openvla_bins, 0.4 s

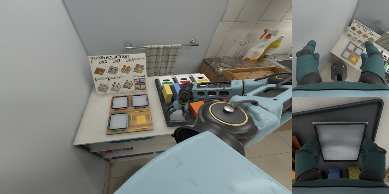R 213 112 671, 0 66 75, -100 -1 1, 107, tips 19 -61 131, 19 62 131, -19 62 131, -19 -61 131. L -284 -218 49, -37 11 92, 77 -51 37, 112, tips 19 66 131, 19 -66 131, -19 -66 131, -19 66 131. Base. Head -41 49. Camera 602, 0 -66 -75

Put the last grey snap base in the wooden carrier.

88 111 99 129 124 123 208 128 132 129 128 123 128 128 123 129 128 133 129 128 128 128 128 128 128 255 128 128 128 128 128 128 128 128 128 128 128 128 128 128 128 128 128
